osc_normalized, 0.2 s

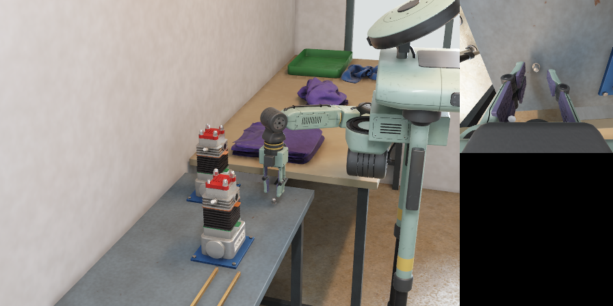R 531 -154 57, 1 1 -100, 98 -20 0, 36. Base. Camera 188 1638 992, 24 -88 -40, -97 -25 -3

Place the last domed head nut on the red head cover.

[-0.002, -0.012, -0.023, -0.006, 0.008, 0.025, 0.39, 0.000, 0.000, 0.000]
